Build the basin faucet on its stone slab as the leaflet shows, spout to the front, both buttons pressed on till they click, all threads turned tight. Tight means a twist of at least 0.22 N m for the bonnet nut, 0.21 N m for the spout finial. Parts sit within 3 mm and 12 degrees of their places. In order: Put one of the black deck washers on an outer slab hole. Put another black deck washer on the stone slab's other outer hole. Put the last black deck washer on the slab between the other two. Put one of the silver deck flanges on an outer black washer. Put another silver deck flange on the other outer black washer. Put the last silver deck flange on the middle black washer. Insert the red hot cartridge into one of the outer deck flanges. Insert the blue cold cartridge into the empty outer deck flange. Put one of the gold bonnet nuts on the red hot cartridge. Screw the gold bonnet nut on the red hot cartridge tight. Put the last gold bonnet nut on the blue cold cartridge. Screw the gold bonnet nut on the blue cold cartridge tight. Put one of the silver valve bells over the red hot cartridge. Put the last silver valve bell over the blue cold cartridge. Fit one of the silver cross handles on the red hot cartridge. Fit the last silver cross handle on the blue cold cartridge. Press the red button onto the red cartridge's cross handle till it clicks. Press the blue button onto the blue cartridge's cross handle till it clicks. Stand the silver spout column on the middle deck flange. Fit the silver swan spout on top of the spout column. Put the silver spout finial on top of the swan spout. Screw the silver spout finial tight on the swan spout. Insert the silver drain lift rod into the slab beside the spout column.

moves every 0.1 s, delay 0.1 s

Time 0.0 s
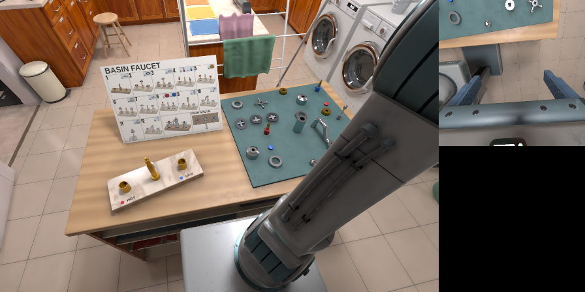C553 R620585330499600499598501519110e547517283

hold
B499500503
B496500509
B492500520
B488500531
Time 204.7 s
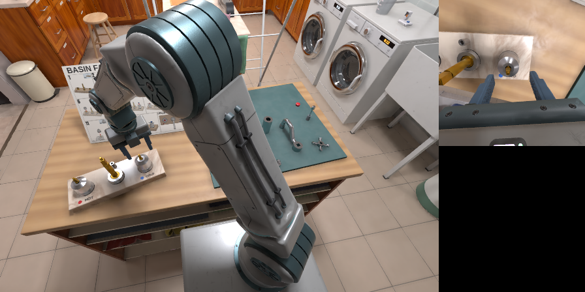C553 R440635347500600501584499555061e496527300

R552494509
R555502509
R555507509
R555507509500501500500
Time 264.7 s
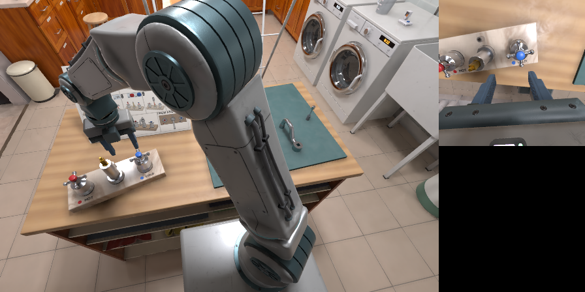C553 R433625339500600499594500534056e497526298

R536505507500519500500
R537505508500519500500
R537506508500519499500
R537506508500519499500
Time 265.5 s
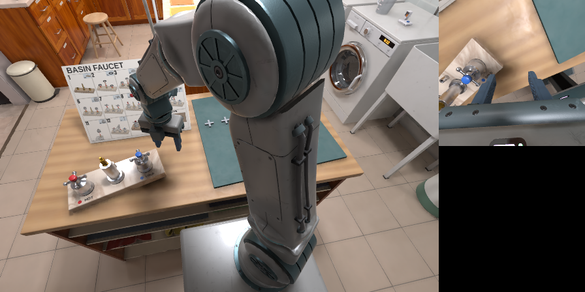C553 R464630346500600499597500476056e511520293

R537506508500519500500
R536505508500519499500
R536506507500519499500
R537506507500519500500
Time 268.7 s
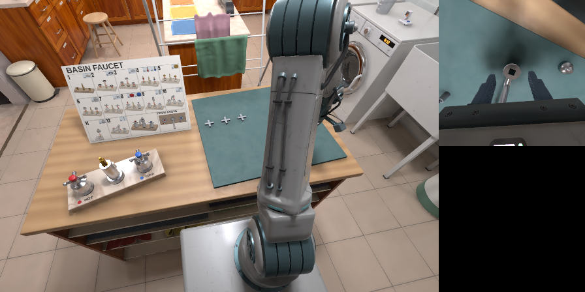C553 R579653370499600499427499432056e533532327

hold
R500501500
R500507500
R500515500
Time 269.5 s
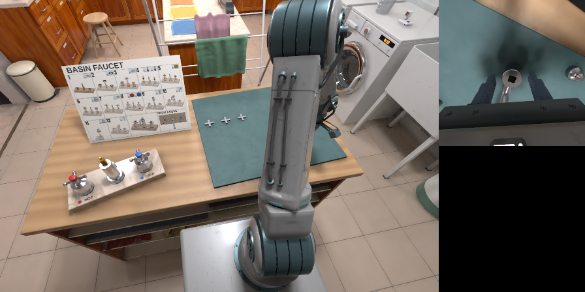C553 R579661370500600499427499432056e535536332

R500508499
R500504499
hold
R500500501
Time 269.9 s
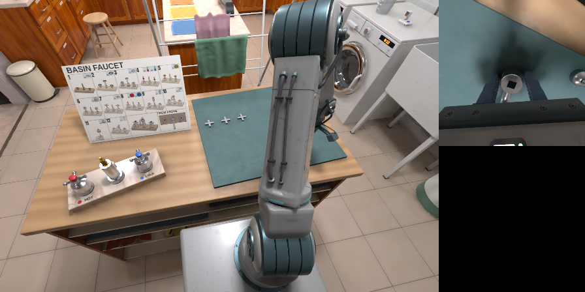C553 R579664370500600499427499432045e536538334

R500500501500500500460
R500500500500500500460
R500500500500500500490
R500500500500500500490
R500500500500500500490
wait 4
R500490500
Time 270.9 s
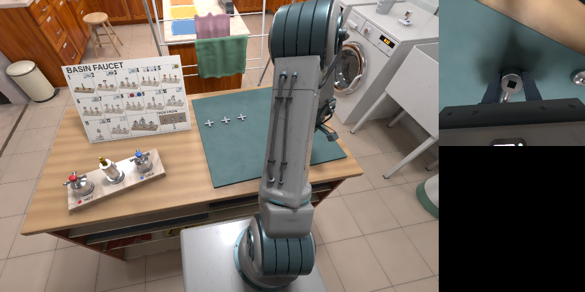C553 R579664370500600499427499432035e536538334

R497480499500499500500
R487475497500493500500
R477476495501487500500
R469481494500483500500
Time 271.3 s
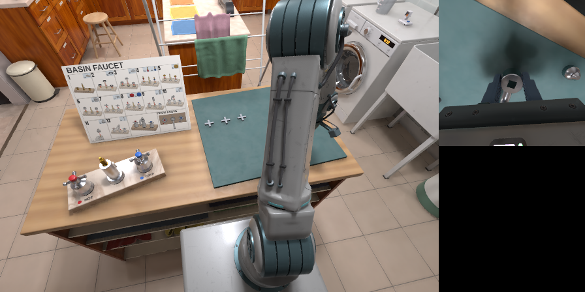C553 R577658369500600499430499429035e533534330

R466488493500482500500
R465492493500481500500
R466492493500481501500
R466491493500481501500
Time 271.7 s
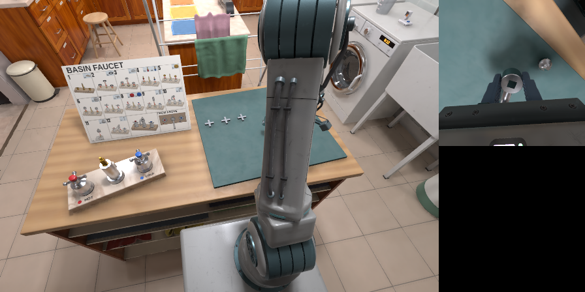C553 R563652366500600499451500413035e528528319

R465491493500481500500
R465491493500481500500
R465492493500481501500
R466492493500481501500
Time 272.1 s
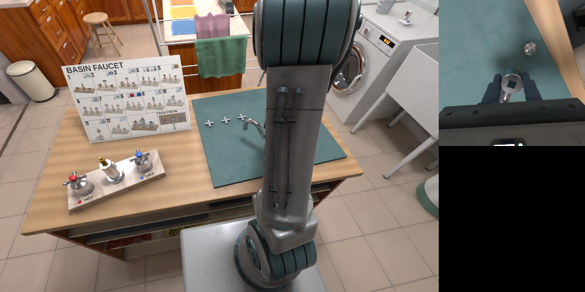C553 R548648363501600499478499402035e525524311

R466492492500481501500
R465491493500481500500
R465491493500481500500
R465492493500481501500
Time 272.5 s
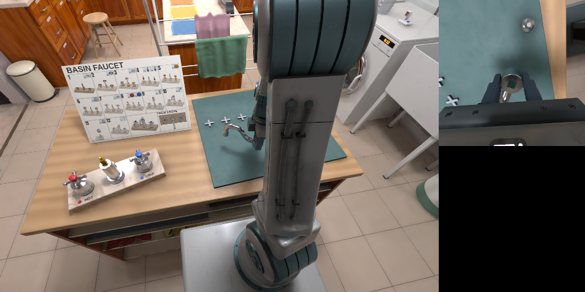C553 R534645360501600499506499400035e523521303

R466492493500481501500
R465491493500481501500
R465491493500481500500
R465491493500481500500
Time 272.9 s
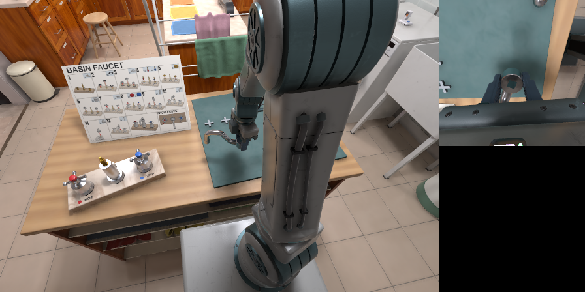C553 R519642357501600499534499406035e522519297

R466492493500481501500
R466492493500481501500
R466491493500481501500
R465491493500481501500
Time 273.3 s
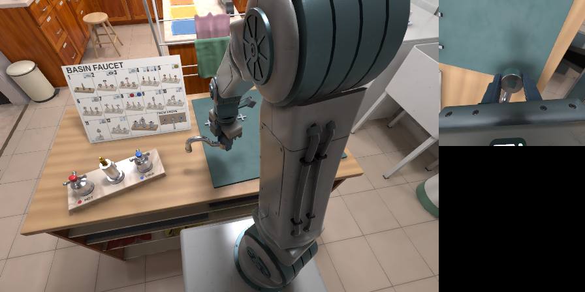C553 R504638354501600500559499420035e521518293

R465492493500481501500
R465492492499481500500
R466492492499481500500
R466491493500481500500
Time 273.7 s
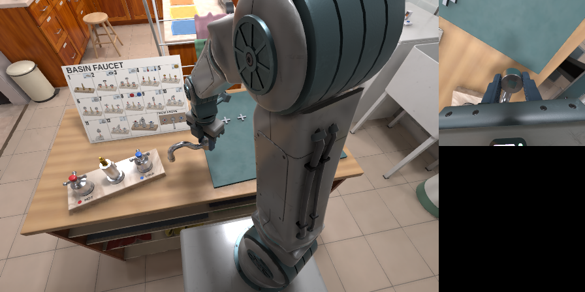C553 R490635351501600500580499440035e519518292

R466491493500481501500
R465492492500481501500
R465492493500481501500
R465492493500481500500
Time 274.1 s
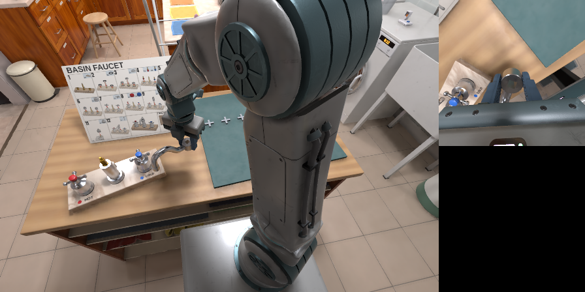C553 R475631348501600500594499465035e515519291

R466492493499481500500
R465491493499481501500
R466491493500481501500
R466492493500481500500
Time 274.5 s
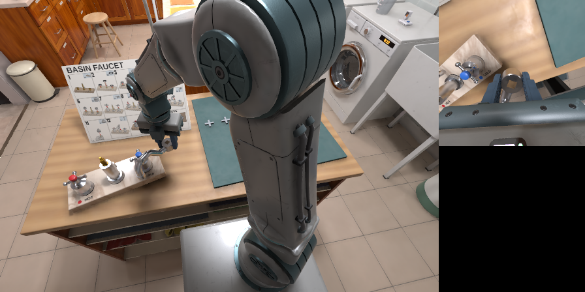C553 R460628345501600500600499492035e511520293

R465492492500481500500
R465492493499481500500
R466491493500481501500
R466492493500481501500
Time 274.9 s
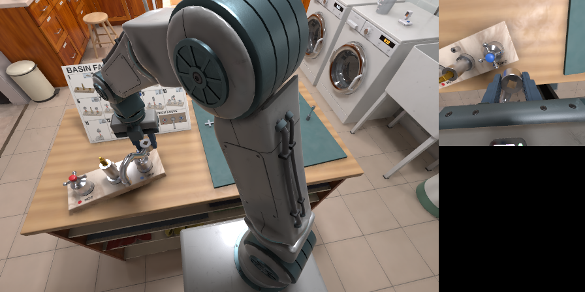C553 R445625342501600500598499521035e505522295

R466492493500481500500
R465492492499481500500
R466491492499481500500
R466491493500481500500
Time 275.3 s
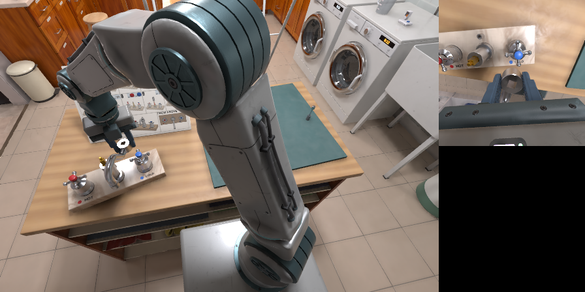C553 R431622339501600500588499548035e498525297

R466493493500481501500
R467500493500482501500
R471507494500484500500
R482515497500490500500
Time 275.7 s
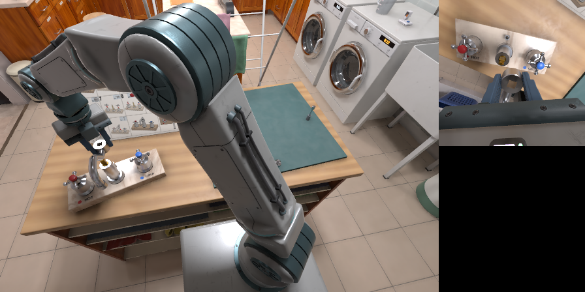C553 R416619336500600500571500570035e491530300

R493518498
R500512499
hold
hold
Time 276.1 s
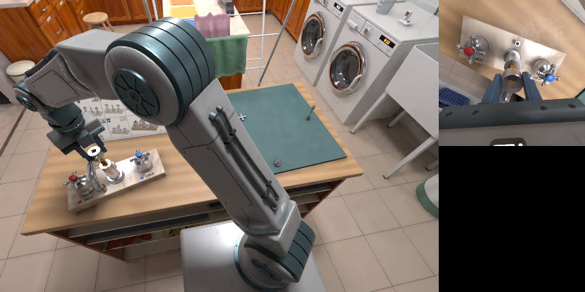C553 R411626335500600500564500576035e486533302

hold
hold
R500500500
R500502500499499499500
R500504500
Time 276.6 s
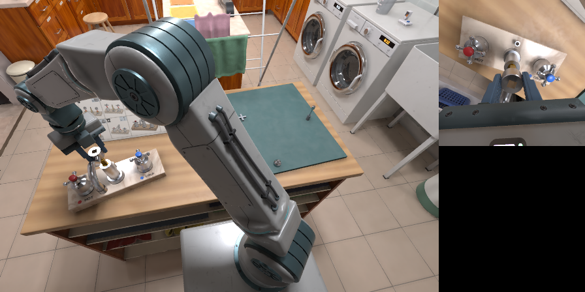C553 R411626335500600500565500576035e486533303

R500505500499500499500
R501505500
R501505500
R501505500
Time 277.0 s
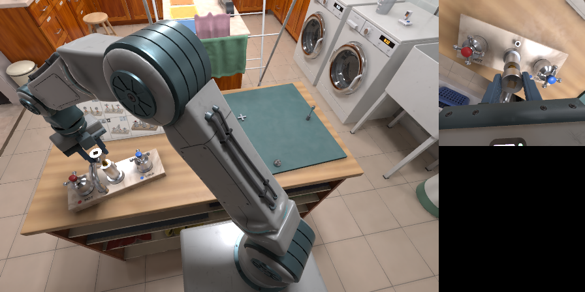C553 R411628335502600499564500577035e485534303

R500505500
R500505500
R500505500
R500505500
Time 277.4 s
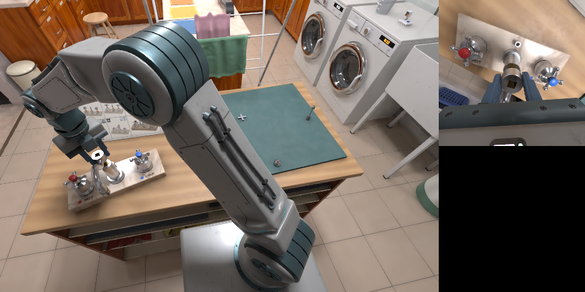C553 R411631335502600499564499577035e484535304

R500505500
R501505500
R501505500
R500505500
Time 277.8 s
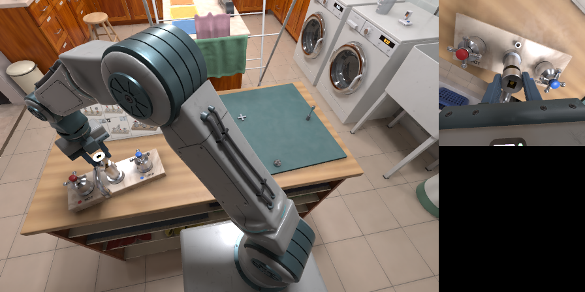C553 R411633335502600499564499577035e483535304

R500505500
R500505500
R500505500
R500504500
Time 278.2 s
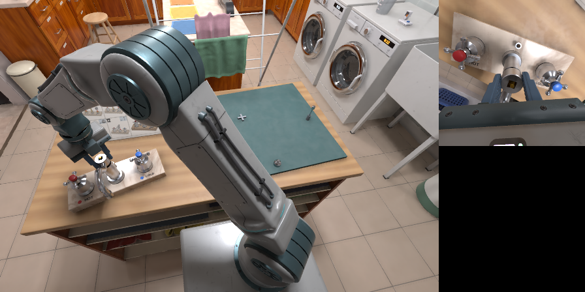C553 R411636335502600499564500577035e483536305

hold
R500501500
hold
hold
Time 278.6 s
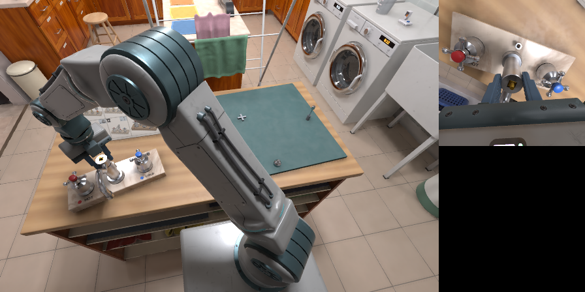C553 R411637335502600499564499577035e482536305

R500500500500500500514
hold
hold
hold
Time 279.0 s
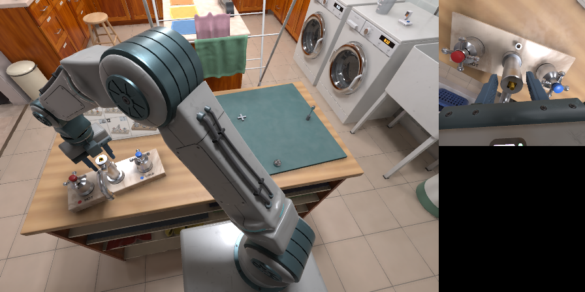C553 R411637335502600499564499577049e482536305

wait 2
R501487500
R501472500
R505458500
R512454501
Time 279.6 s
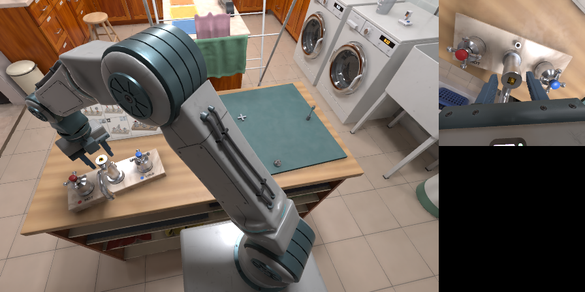C553 R411631335501600499564500577049e484535304

R529466503
R546485505500501500500
R554501506500502500500
R555509507
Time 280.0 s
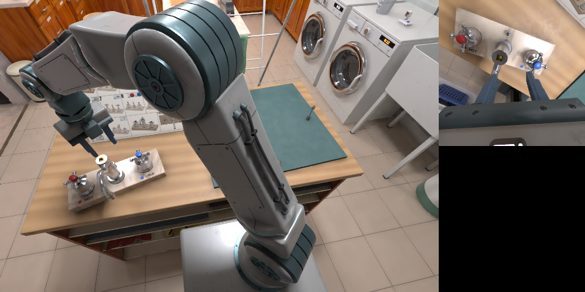C553 R423618336501600500565500576049e495527300

R555513506500501500500
R555513506500502500500
R555512506
R555512506500501499500
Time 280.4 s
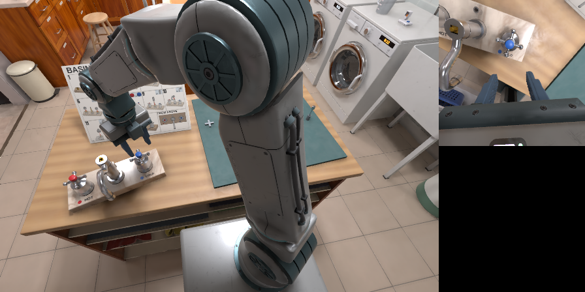C553 R446622339500600500566500575049e509521294

R555513506499501499500
R555513506499502500500
R555512507500502500500
R555512506
